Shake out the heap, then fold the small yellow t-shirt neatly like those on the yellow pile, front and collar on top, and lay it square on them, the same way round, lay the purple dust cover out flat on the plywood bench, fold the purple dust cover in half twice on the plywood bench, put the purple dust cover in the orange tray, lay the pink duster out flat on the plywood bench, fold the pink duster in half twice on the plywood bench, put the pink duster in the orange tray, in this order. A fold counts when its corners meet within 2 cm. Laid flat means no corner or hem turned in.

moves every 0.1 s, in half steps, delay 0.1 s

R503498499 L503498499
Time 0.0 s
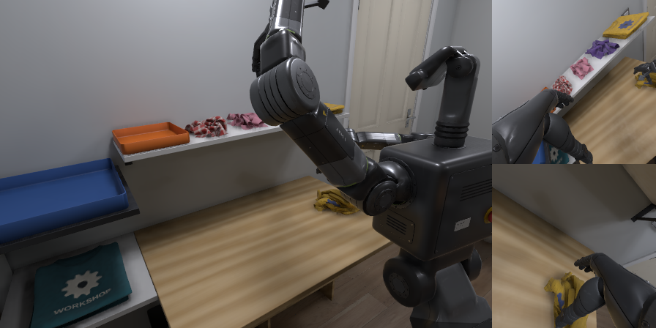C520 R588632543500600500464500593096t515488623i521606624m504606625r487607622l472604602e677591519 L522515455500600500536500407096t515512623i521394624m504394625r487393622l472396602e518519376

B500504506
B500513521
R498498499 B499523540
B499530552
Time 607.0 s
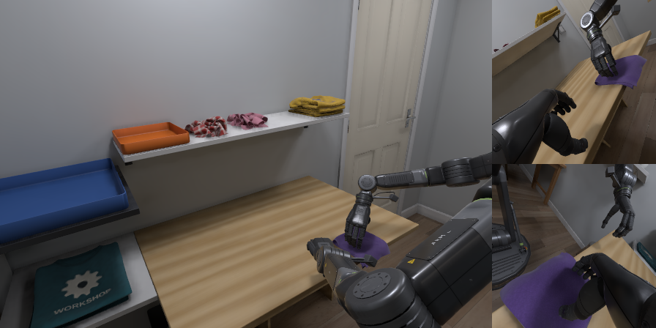C520 R607674480499600499442498419070t515503625i521589626m504588625r487586622l472589609e686605475 L558661433502593537494537407063t515492624i521414625m504414625r488413622l473411609e549590324

R514468499494532510500t500510500i500495500m500497500r500495500l500495500 L527496498510498499500
R519472500494534510500t500501500i500499500m500499500r500501500l500501500 L526496500510498499500
R522476499492532509500t500507500i500496500m500498500r500502500 L523498500509498501500
R525478497493532507500t500497500i500502500m500501500l501502500 L523498500509498501500
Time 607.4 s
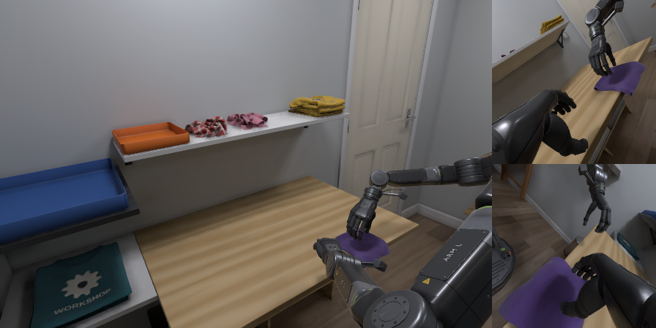C520 R609668480492600496426491434062t515509625i521585626m504586625r487585622l472588609e699607478 L563660433503590544495544410064t515493624i521414625m504414625r488413622l472411609e554596319

R527482498495532509500r500501500l501500500e569502507 L523498500509498501500
R529482499494532510500i500502500 L523498500510498499500
R531488495494532510500l499501500 L522498502510498499500
R531490495494532510500 L521498504510498499500
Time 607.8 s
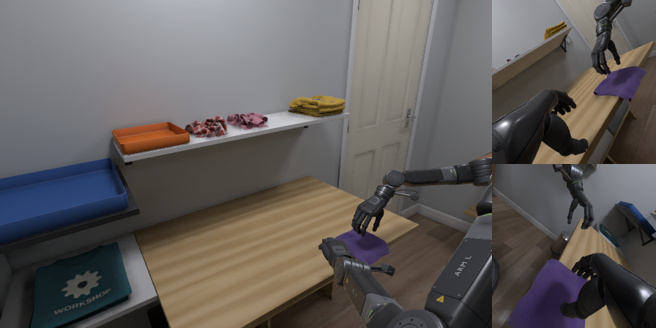C520 R614664479484599494414483453064t515507625i521587626m504587625r487587622l473589609e713608479 L567660433502587550497550413064t515493624i521414625m504414625r488413622l472411609e560603316

R531492495495532509500 L521498504509498501500
R531492495495532509500 L524500503509498501500
R529496494495530511500 L526500504510496499500
R527498493496530514500 L526500504512496500500
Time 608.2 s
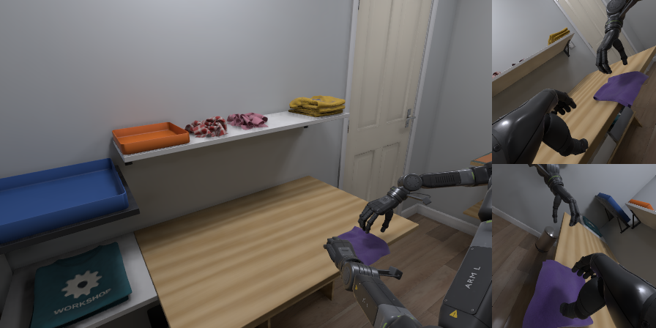C520 R620663478477597495406476474065t515507625i521587626m504587625r487587622l472589609e727609477 L571660434501583555498555417064t515493624i521414625m504414625r488413622l472411609e566608314

R529500492498528518500 L527500505512496500500
R530502490502526520500 L529502506512498500500
R531502488503524523500 L532504505512498500500
R530502485503524523500 L532506505513496501500
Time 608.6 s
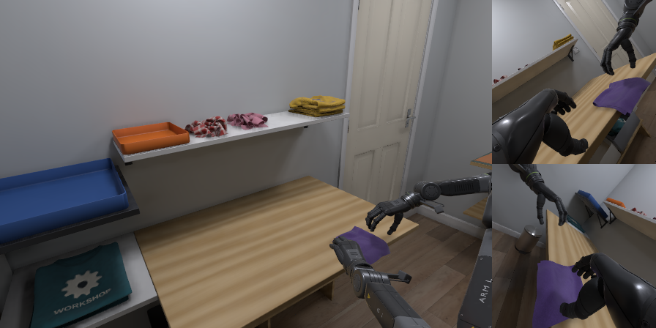C520 R625663477464593500407464493065t515507625i521587626m504587625r487587622l472589609e739611472 L577660435500578562500562422064t515493624i521414625m504414625r488413622l472411609e575615312

R530504485503526523500 L532508505513496501500
R530504485503526523500 L531508507512496500500
R530506485503526523500 L533510508512496500500
R530506485503526523500 L533510511512496500500
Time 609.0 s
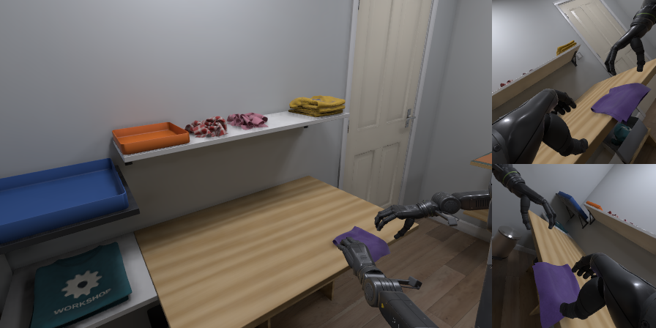C520 R631663474450586509414449508065t515507625i521587626m504587625r487587622l472589609e749619458 L583662436498573569502569427064t515493624i521414625m504414625r488413622l472411609e584621312

R527508486504526521500 L535512512512496500500
R524508487504526521500 L534514514512496500500
R522510487504526521500 L536516515513496501500
R519510488504526521500 L535516516513496501500
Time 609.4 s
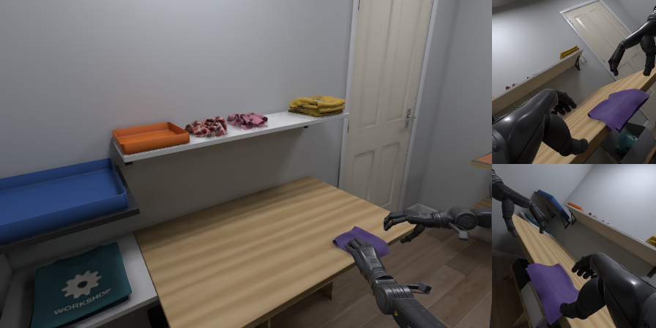C520 R636664471440577521426436522065t515507625i521587626m504587625r487587622l472589609e755628436 L590664439496566575503575434064t515493624i521414625m504414625r488413622l472411609e595627313

R514514488505524522500 L535518519514496499500
R511520490509522524500 L533522523513496501500
R508532491510520525500 L539530524513496501500
R508544491513520524500 L543536526516496500500
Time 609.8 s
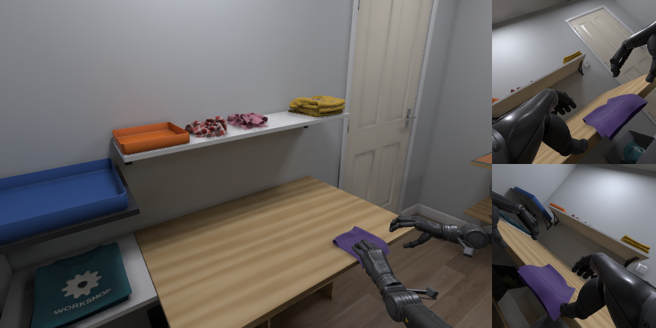C520 R639667469433565535442424530065t515507625i521587626m504587625r487587622l472590609e754632418 L598668443493558581505581442064t515493624i521414625m504414625r488413622l472411609e604632317

R507556493514518523500 L539546524516494500500
R503560495513516522500 L531552521515494502500
R498556499510510518500 L520552517511498502500
R495546501507504511500 L509544512506500501500
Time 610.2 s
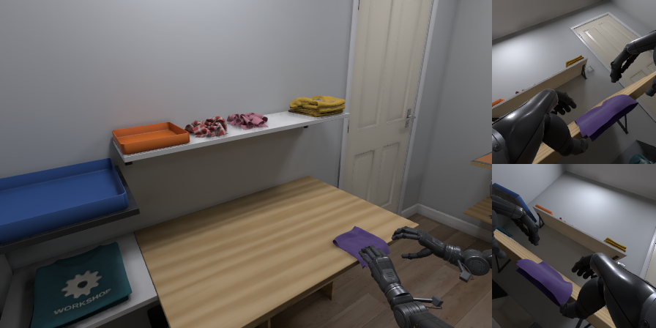C520 R640678468428550549459413528065t515507625i521587626m504587625r487587622l472590609e747636411 L605677447489549587506587452064t515493624i521414625m504414625r488413622l472411609e613637326

R493526503 L500526507503500499500
L500510504
hold
L500500500
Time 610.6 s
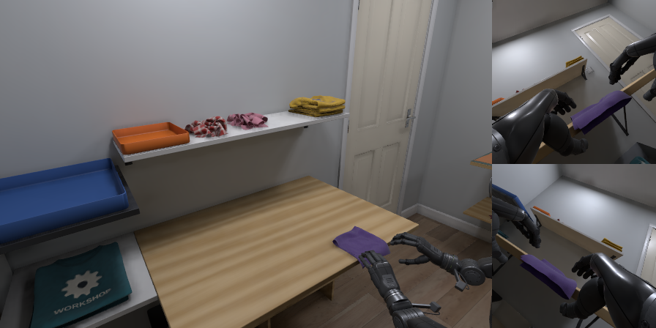C520 R639682468427546551462411526065t515507625i521587626m504587625r487587622l472590609e741638413 L606682449489547588506588454064t515493624i521414625m504414625r488413622l472411609e613639331

hold
hold
R498500503
R497502505 L496502502
R497502505 L496502502
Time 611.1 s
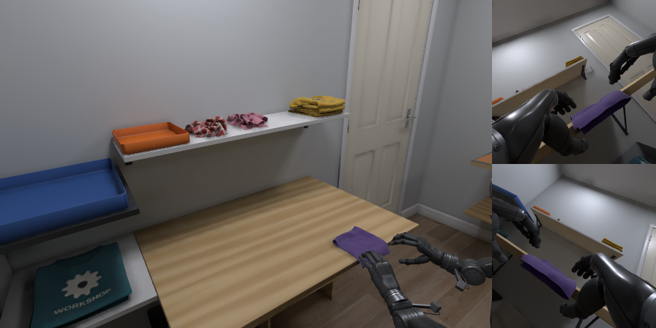C520 R639682468427546550462411526065t515507625i521587626m504587625r487587622l472590609e741638413 L606682448489547588506588453064t515493624i521414625m504414625r488413622l472411609e613639331

L496502502
hold
hold
Rt500498500i500502500m500502500r500502500l500502499 Lt500501500i500499500m500499500r500499500l500499500
R496500502t500493500i500507500m500507500r500507500l500505498 L500500504t500507500i500493500m500493500r500493500l500494498
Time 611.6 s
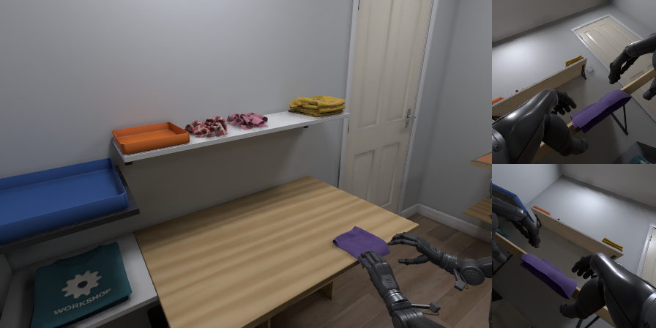C520 R639683469427546550462411526065t515507625i521587626m504587625r487587622l472590609e741638413 L605682449489547588506588453064t515493624i521414625m504414625r488413622l472411609e613639332

R492502505 L499500509502500501500
R489502507501502503500 L501502514
R489502510 L501502514503500499500
R490502508502500501500l500503499 L499502513503500499500
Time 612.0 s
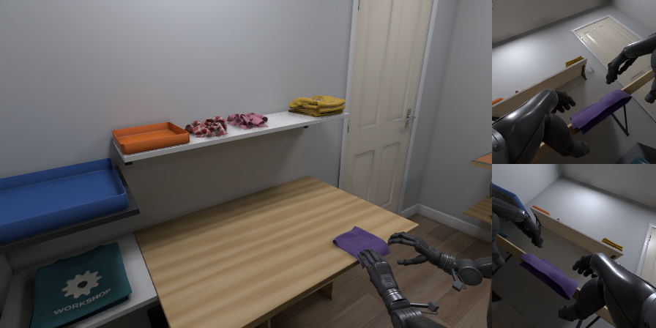C520 R638683469427545551463411526078t515501625i521593626m504593625r487594622l473592608e739639414 L605683450489546588505589454077t515499624i521407625m503407625r488406622l472405607e613639333

R489502507502500501500 L500502512
R490502505501500503500 L499502513502500501500
R489500507501500503500 L499502513503500502500
R490500508502500501500 L499502513504500500500
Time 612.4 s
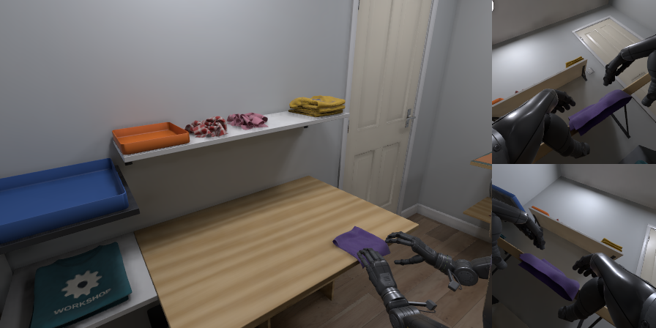C520 R636683471426544552464410525079t515500625i521593626m504593625r487594622l472595607e737639415 L605683453489544589505590456078t515500624i521407625m503407625r488406622l472405607e613640336

R490502508502500501500 L500504512
R490502508501500503500 L499502513503500499500
R489502507501500503500 L497502512
R488502509 L497502512502500501500
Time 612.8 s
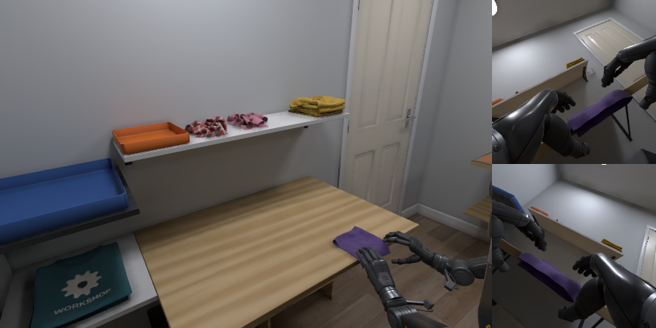C520 R634684472426542552466409524079t515500625i521593626m504593625r487594622l472595607e734640416 L605684455489542590505591458078t515500624i521407625m503407625r488406622l472405607e613641340

R489502507502500501500 L497502512502500501500
R490502508503500502500 L499502513503500499500
R489500507 L499502513503500499500
R489502507501500503500 L499502513
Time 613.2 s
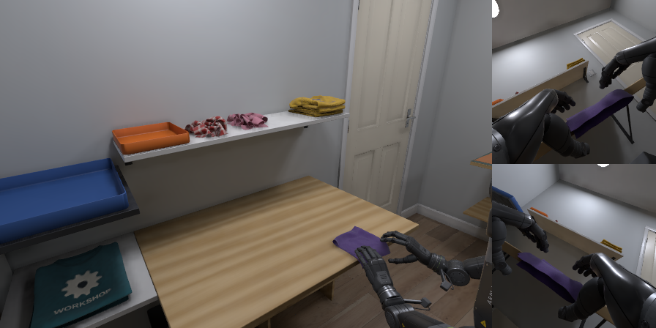C520 R632684474425540553467408523079t515500625i521593626m504593625r487594622l472595607e731640418 L605684457489540591505591460078t515500624i521407625m503407625r488406622l472405607e613641343

R489502507501500503500 L499500513502500501500
R489502507 L499502513504500500500
R489500507502500501500 L499502513
R489502507501500503500 L499502513
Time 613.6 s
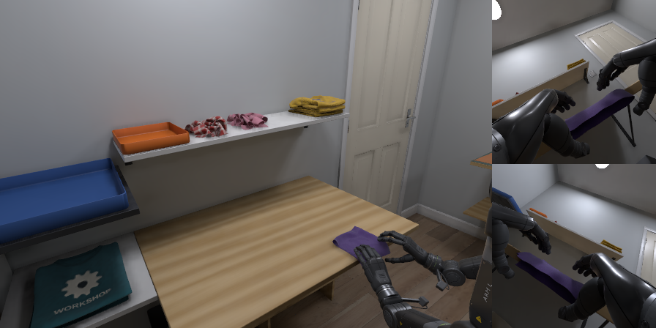C520 R630684475425539553468408522079t515500625i521593626m504593625r487594622l472595607e728641419 L605685460489538592505592462078t515500624i521407625m503407625r488406622l472405607e613642346

R490502508501500503500 L499500513502500501500
R490502508501500503500 L500502512
R490502508502500501500 L497502512503500499500
R490502508502500501500 L497502512503500499500
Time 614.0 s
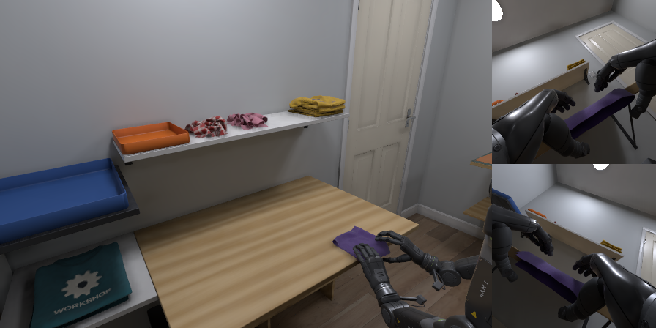C520 R628685476424537553470407521079t515500625i521593626m504593625r487594622l472595607e725641421 L605685462489537592504593463078t515500624i521407625m503407625r488406622l472405607e613642350

R490500508502500504500 L494500513504500500500
R489500510 L495500511
R491500511 L494500513
R493500512 L495500511
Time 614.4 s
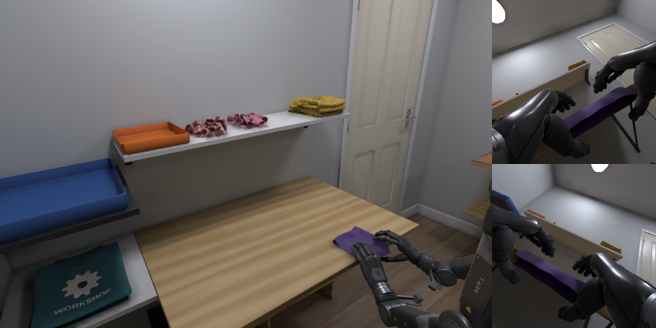C520 R626685478423535554472406520079t515500625i521593626m504593625r487594622l472595607e722641422 L604685465489535593504594465078t515500624i521407625m503407625r488406622l472405607e612642353

R494500510 L494500510
R494500510 L493500512502500501500
R494500510 L493498512
R493498512 L493498512500500500500
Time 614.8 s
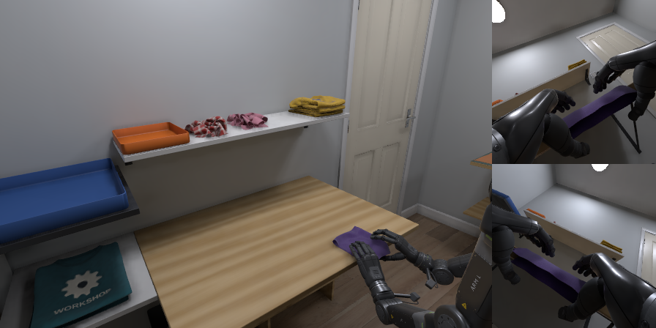C520 R625685480423535554472406520079t515500625i521593626m504593625r487594622l472595607e720641424 L603685467488534593504594466078t515500624i521407625m503407625r488406622l472405607e612642356

R496494507 L496496507
R499490502 L499490502
R501488498 L499488497
R502488497 L501488494
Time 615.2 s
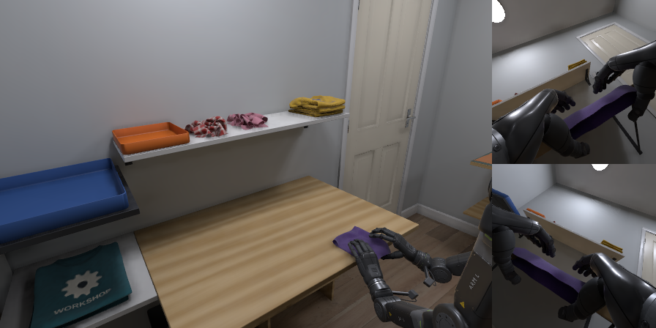C520 R624684481423535554472406520079t515500625i521593626m504593625r487594622l472595607e720641424 L602684468489534593504594466078t515500624i521407625m503407625r488406622l472405607e611642357

R504492493 L504492493
R505494491 L505494491
R505494491 L505494491
R505494491 L505494491
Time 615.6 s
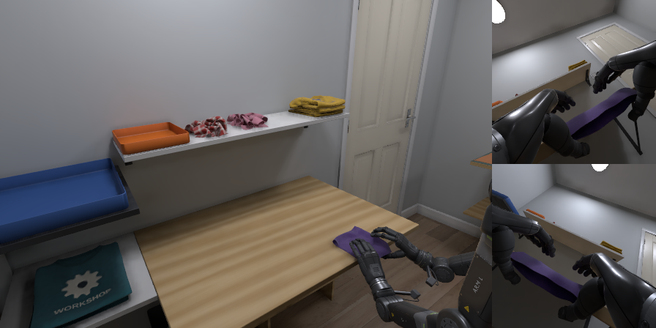C520 R625682479423535554472406520079t515500625i521593626m504593625r487594622l472595607e722641423 L603682467488534593504594466078t515500624i521407625m503407625r488406622l472405607e612642354

R505492491 L505494491
R504492493 L504492493
R504492493 L504490493
R503490495502500501500 L503490495
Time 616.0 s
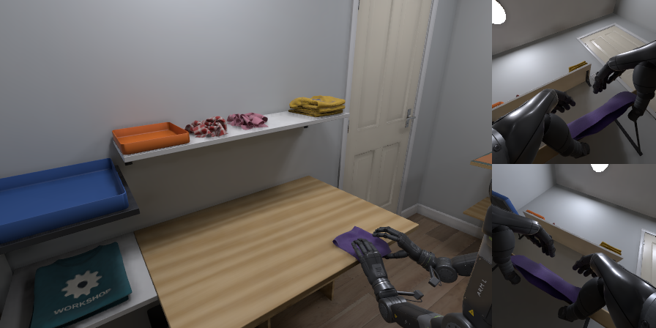C520 R626681478423535554472406520079t515500625i521593626m504593625r487594622l472595607e724641421 L604681465488534593504594466078t515500624i521407625m503407625r488406622l472405607e612642351

R503488495 L500490496
R502488497 L502488497
R502488497 L502488497
R501488498 L501488498
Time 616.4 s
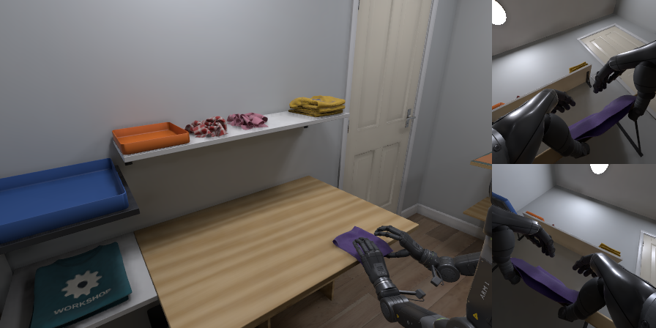C520 R626679477423534554472406520079t515500625i521593626m504593625r487594622l472595607e726641420 L605679464488534593504594466078t515500624i521407625m503407625r488406622l472405607e613642348

R500488500 L501488498
R500488500 L500488500
R500488500 L500488500
R500490500 L497490501
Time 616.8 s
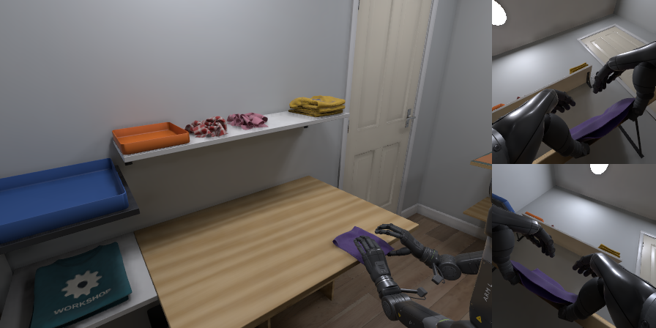C520 R627677476423534554472406520079t515500625i521593626m504593625r487594622l472595607e728641419 L605677463488534593504594466078t515500624i521407625m503407625r488406622l472405607e613642346

hold
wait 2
R499500502t500503500i500497500m500497500r500497500l500498501 L500500500t500498500i500501500m501501500r500503500l500503501
R499502502i500499500m500498500r500494500l500495502 L500502500t500493501i500504501m501502501r500507500l500506502
Rt500501500i500499500m500498500r500498500l500498501 L500504500t500497500i500503500m500503500r500501500l500501500
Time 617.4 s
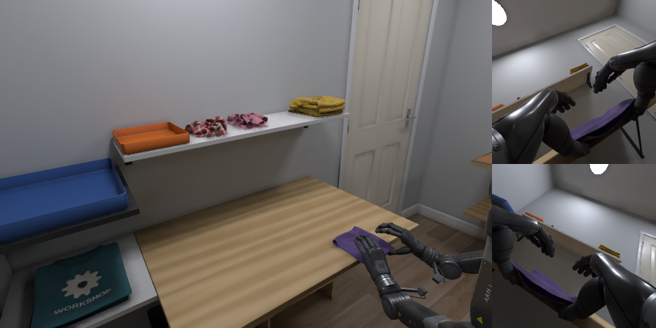C520 R627676476423534554472406520076t515501625i521592626m504592625r487593622l472594607e729641419 L605676463488534593504594466077t515499624i521407625m504407625r488407622l472407608e613642346

R500502500t500504500i500496500m500495500r500495500l500495501 Lt500498500m500501500r500504500l500503501
R502504501 L500502500t500494500i500503500m500502500r500503500l500502501
Ri500496500m500495500r500495500l500495501 L500502500t500497500i500503500m500504500l500506501
Rt500504500i500496500m500495500r500496500 L498504499t500496500i500505500m500505500r500504500
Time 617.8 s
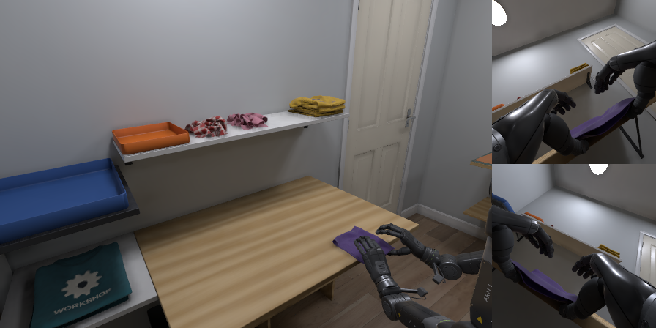C520 R627676476423534554472406520068t515505625i521588626m504587625r487587622l473588609e729641419 L605676463488534593504594466068t515493625i521411626m504410625r488413622l472410609e613642346

R500502500t500504500i500496500m500495500r500495500l500496500 Lt500497500i500504500m500505500r500504500l500504500
R500504500i500496500m500495500 L497502501t500497500i500505500m500505500r500505500l500502500
Rt500504500i500496500m500495500r500495500l500496500 L499502502t500496500i500505500m500505500r500505500l500504500
R499502502t500504500i500496500m500496500l500497500 Lt500496500i500505500m500505500r500505500l500504500
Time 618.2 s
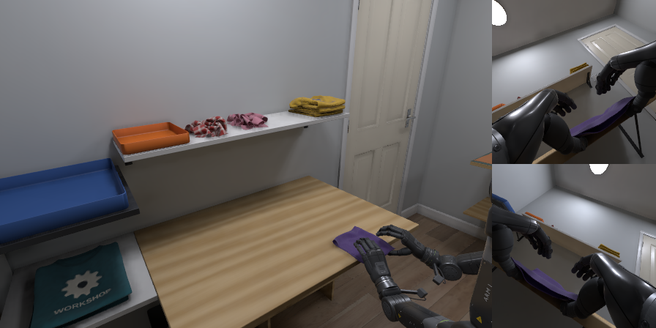C520 R627677476423534554472406520059t515509625i521584626m504582625r487582622l473584609e729641419 L605677463488534593504594466058t515490625i521417625m504416625r488418622l472416609e613642346

R501502503t500504500i500495500m500495500r500495500l500495500 L500502500t500496500i500505500m500505500r500505500l500504500
R502502501t500504500i500495500 L498502499t500496500i500505500m500505500l500503500
R500502500t500504500i500495500m500495500r500495500l500496500 L498504499t500496500i500505500m500505500r500505500l500504500
R500504500t500504500i500495500l500497500 Lt500496500i500505500m500505500l500504500
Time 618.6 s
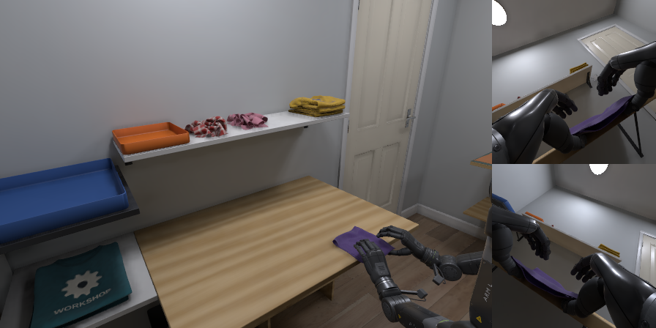C520 R627677476423534554472406519049t515514625i521578626m504576625r487577622l473579609e728641419 L605678463488534593504594466047t515485625i521423625m504422625r488423622l472421609e613642346

Rt500505500i500495500m500495500r500495500l500495500 L499502502t500496500i500505500m500505500r500505500l500504500
R502502501t500505500i500495500 L499502502t500495500i500504500m500505500l500504500
R502502501t500505500i500494500m500495500r500495500l500495500 Lt500495500i500505500m500505500r500505500l500504500
Rt500505500 L498502499t500495500m500504500l500504500
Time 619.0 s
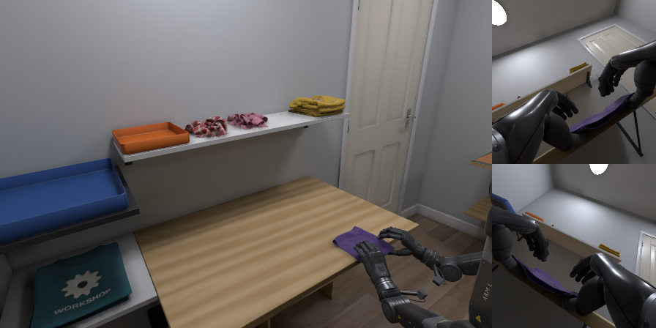C520 R628678476423534554472406519038t515519625i521572626m504571625r487571622l473574609e728641419 L605678462488534593504594466036t515480625i521429625m504429625r488428622l472426609e613642346

R499502502t500505500i500494500m500495500r500495500l500495500 Lt500495500i500505500m500505500r500505500l500505500
R499502502t500505500i500496500 L498502499t500495500
R500502500t500505500i500495500m500495500r500495500l500495500 L499504502t500495500i500505500m500505500r500505500l500505500
R499502502t500506500 L499504502t500494500
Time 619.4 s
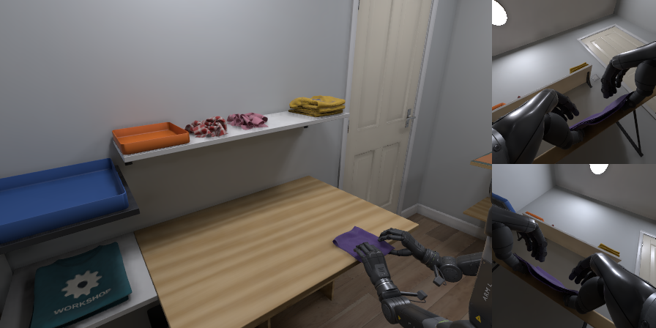C520 R628679476423534554472406520027t515524625i521566626m504566625r487566622l473568609e728641419 L605679462488534593504594466025t515474625i521434626m504434625r488434622l472431609e613642346

R499504502t499506500i500495500m500495500r500495500l500495500 L499502502t500496499m500501500r500506500l500506500
Rt499506500 L497502501t500490497i500505498m500502499r500506500l500506500
R499502502t500503499i500498499m500499500r500496500l500495500 Lt501484495i499508497m500504498r500505500l500506500
Rt500510497i500495498m500498499r500493500l500493500 Lt501484495i499509497m500505498
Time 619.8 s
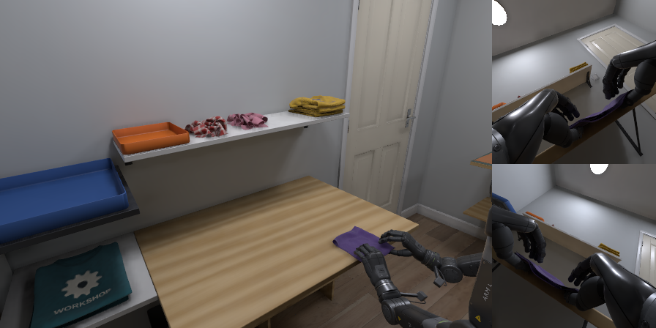C520 R628679476423534554472406520017t515528625i521561626m504561625r487561622l472563609e728641419 L605679462488534593504594466014t516468623i521439624m504437625r488440622l472438609e613642347

R498500503t500514496i500493498m500497499 L499500502t500491498i500504500m500503500
R498500503t501517495i500492498m500495499 L499502502t500496499i500502500
Rt500515495i500494498 Lt499500500i500501500r500502500l500501500
Lt499501501r500503500l500502500
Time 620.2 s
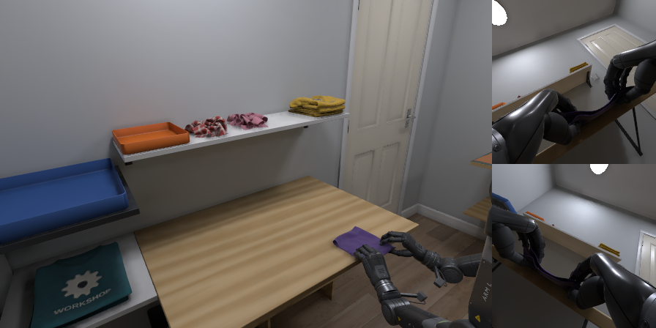C520 R628680476423534554472406520004t517538623i521555624m504557624r487555622l472557609e728641419 L605680462488534593504594466004t516460622i521442624m504440624r488442622l472441609e613642347

Rt500512496i499495498m500498499r500499500l500499500
R498500503
R500500504i499494498r500499500l500499500 L497502501t500499500i500502500m500501500r500501499l500501500
Ri500493498r500499500l500499500
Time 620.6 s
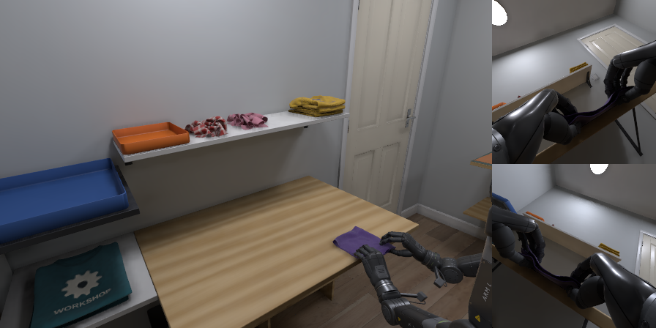C520 R628680476423534554472406520002t517539623i520556624m504556624r487554622l472556609e728641419 L605680462488534593504594466005t516461623i521443624m504441624r488445622l472443609e613642347

Rm501498499 Lr500501500
Rl500499500 Lt500499500i500503500m500501500r500501500l500501500
Rt500512496r500499500
Lt500498500i500503499r500501500
Rm500497500 Lt500496499i500505499m500502500r500502500l501501500
Ri500492498l500499500 Lt500494498i500506498m500503499
Lt500492497i500507498m500504499l500502500
Rt500513495i499491497r500499500 Lt500494498r500502500
Rm500497499l500499500 Lt500495499i500505499m500502500
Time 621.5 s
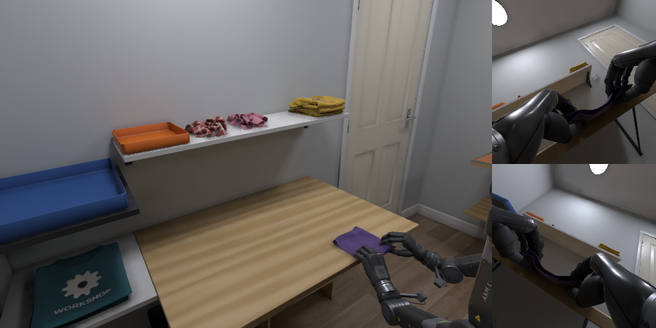C520 R629680476423534554472406520002t517539623i522556625m504556625r487552622l472554609e728641419 L605680462488534593504594466002t516460623i521443625m504443625r488446622l472445609e613642347

R498500503i499491497 L499500502t500496499
R499500502r500499500 L501500498t500494498i499506498m500502499
R501500498 L502500497t500491497i499508497m500504499r500502499l500501500
R502498497m500497498 L502500497
Rm500497499 L501498498t499495499i500505499m500502500
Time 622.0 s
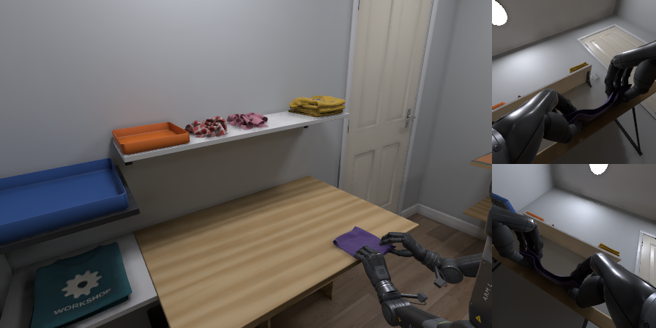C520 R629680476423534554472406520002t517539623i521556625m504555625r487551622l472553609e728641419 L605680461488534593504594466002t516461623i521444625m504444625r487447622l472446609e613642346

Rt499508498i500494498m500498500 L501498498
Rt499505499i500495499m500499500 Ll500501500
Rl500499500 Lt500493498i499506498m500503499r500502500
Rm500498499r500499500 Lr500503500l500501500
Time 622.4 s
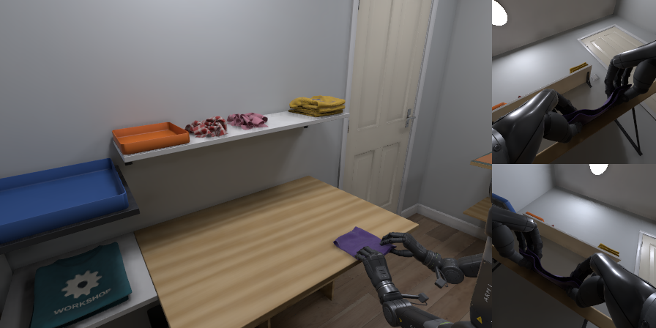C520 R629680475423534554472406520002t517538624i521555626m504555625r487551622l472553609e728641419 L605680461488534593504594466003t516462624i521444626m504444625r487448622l472447609e613642346

Rt499507498i499495498l500498500
hold
Rr500499500 Ll501501500
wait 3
R500498500
L502498501
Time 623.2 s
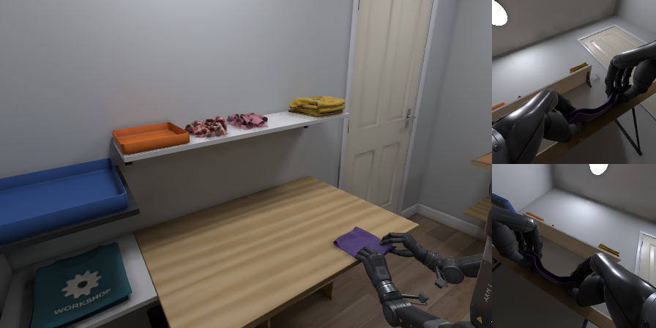C520 R629680475423534554472406520002t517538624i521556626m504555625r487549622l472551609e728641419 L605680461488534593504594466002t516462624i520444626m504445625r487450622l473449609e613642346

hold
R500500500
hold
hold
R499484502498500499500 L497484501498500499500
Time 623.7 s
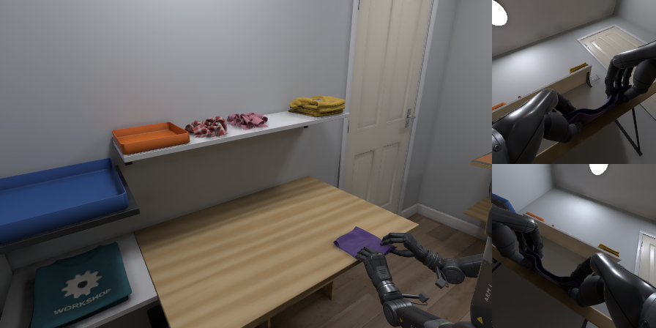C520 R629680475423534554472406520002t517538624i521556626m504555625r487549622l472551609e729641419 L606679461488534593504594466002t516462624i520444626m504445625r487450622l473449609e613642346

R498466503498500496500 L496468502497500498500
R496448507496500495500 L494450506494500499500
R494438510494500494500 L492438509494500499500
R491434515495500492500 L489434514491500499500
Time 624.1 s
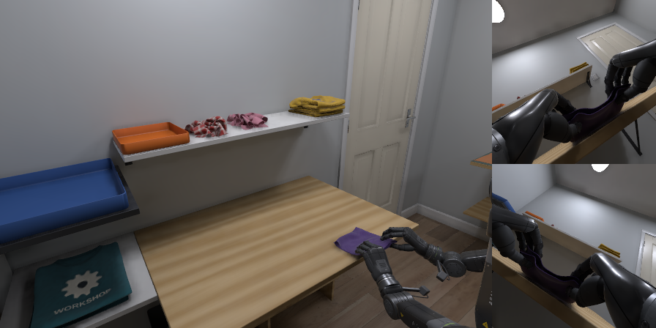C520 R629672476424537553470407522002t517538624i521555626m504555625r487549622l472551609e733640417 L605672461489537592505593463002t516462624i520444626m504445625r487450622l473449609e613641342

R488434520495500492500 L488434520491500499500
R484436526495500492500 L484436526489500498500
R482436529494500491500 L482436529489500498500
R482436529494500491500 L482436529491500499500
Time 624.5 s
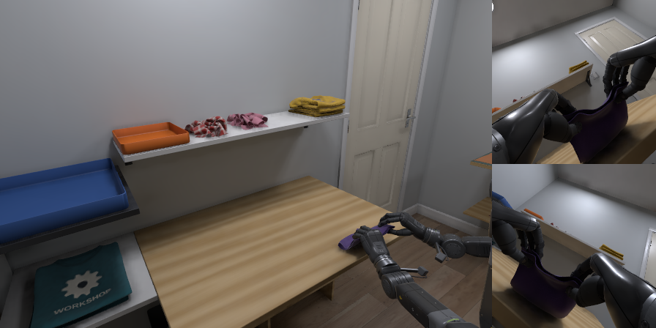C520 R626659480426544552464410525002t517538624i521555626m504555625r487549622l472551609e736639415 L602659465489544589506590456002t516462624i520444626m504445625r487450622l473449609e612640338

R482436529495500492500 L482436529491500499500
R483436527497500493500 L483436527492500498500
R483436527496500495500 L483434527494500499500
R484436526496502495500 L484434526494500499500
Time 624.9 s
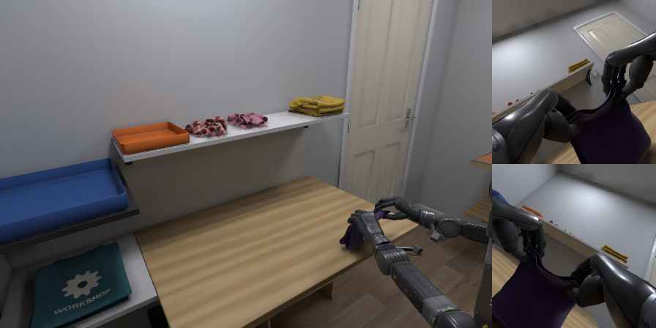C520 R623647485429549550459413528002t517538624i521555626m504555625r487549622l472551609e734640415 L599647471490549586506587451002t516462624i520444626m504445625r487450622l473449609e611641340

R485434524496502495500 L485434524493500500500
R489432519496500495500 L489434519
R492434514498500496500 L492434514496500500500
R494432510499500497500 L494432510
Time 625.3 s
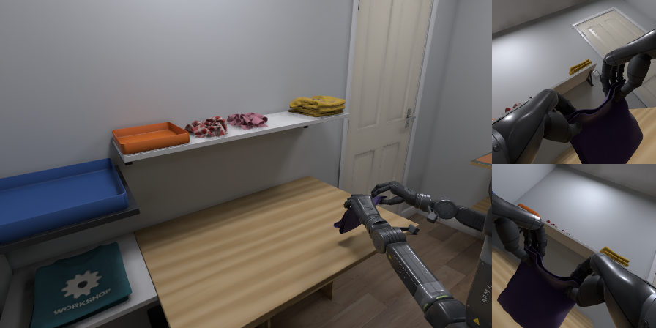C520 R620633489431553548457415531002t517538624i521555625m504555625r487549622l472551609e727641415 L596634475490553584506585448002t516462624i520444626m504445625r487450622l473449609e609641345

R495432509499500497500e458504496 L495432509498498499500
R498430508e454504498 L496430507497498501500
R497432505498500499500e457502504 L497434505496500500500
R498444503498500499500e473500517 L497444505
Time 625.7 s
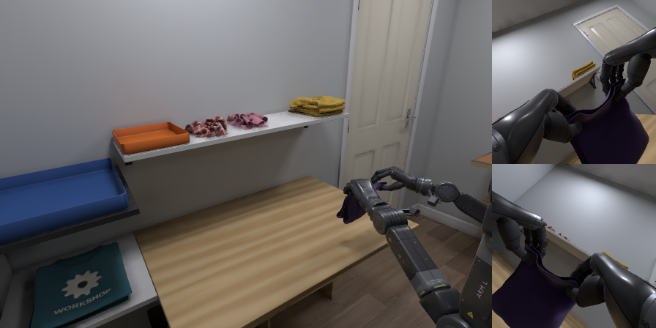C520 R620620491432555548455416531002t517538624i521555625m504555625r487549622l472551609e719642414 L596620476490555583507584445002t516462624i520444626m504445625r487450622l473449609e610642351

R498462503498500499500e489498522 L498460503
R499480502e498498515 L499478502
Re499498506
hold
